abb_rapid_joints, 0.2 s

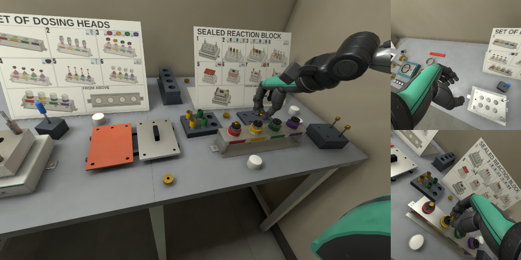R joints 53 121 -37 131 90 -46 32, 433 -398 130, 2 -4 -100, 100 -5 2, 6, tips 15 36 124, 24 57 125, 7 57 126, -10 43 57, -22 42 51. L joints 130 50 -79 59 84 -98 45, 616 381 337, -5 -36 -93, -84 -48 23, 44, tips 15 -17 124, 21 -76 125, 4 -76 125, -12 -76 122, -28 -78 110. Torso joints 163. Base. Head -26 30. Camera 182 -39 390, 64 -38 -67, -43 -90 10
T_ROB_R: MoveAbsJ [52.6,120.9,-37.1,130.8,90.4,-46.1,31.8], vmax, fine, tool0;
T_ROB_R: g_MoveTo 5.7;
T_ROB_R: Set_thumb [14.9,36.3,124.3];
T_ROB_R: Set_index [24.0,56.6,125.1];
T_ROB_R: Set_middle [6.6,57.4,125.6];
T_ROB_R: Set_ring [-10.3,42.6,56.6];
T_ROB_R: Set_little [-22.3,42.1,51.3];
T_ROB_L: MoveAbsJ [129.6,50.5,-78.9,58.9,83.8,-97.9,45.1], vmax, fine, tool0;
T_ROB_L: g_MoveTo 43.7;
T_ROB_L: Set_thumb [15.0,-17.3,124.4];
T_ROB_L: Set_index [21.2,-76.1,125.2];
T_ROB_L: Set_middle [3.7,-76.0,125.2];
T_ROB_L: Set_ring [-12.5,-76.3,121.6];
T_ROB_L: Set_little [-27.6,-78.3,109.6];
Set_torso [163.3];
Set_base [0.0,0.0,0.0];
Set_head [-25.9,30.1];

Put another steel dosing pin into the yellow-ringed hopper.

T_ROB_R: MoveAbsJ [51.8,120.9,-39.2,131.6,87.4,-43.9,33.7], vmax, fine, tool0;
T_ROB_R: g_MoveTo 0.0;
T_ROB_R: Set_thumb [15.0,45.1,121.6];
T_ROB_R: Set_index [23.0,52.7,123.8];
T_ROB_R: Set_middle [6.3,52.3,123.6];
T_ROB_R: Set_ring [-10.4,42.7,56.5];
T_ROB_R: Set_little [-22.0,42.1,51.2];
T_ROB_L: g_MoveTo 43.6;
T_ROB_L: Set_thumb [14.9,-16.5,124.6];
T_ROB_L: Set_ring [-12.4,-76.5,121.6];
T_ROB_L: Set_little [-27.6,-78.5,109.6];
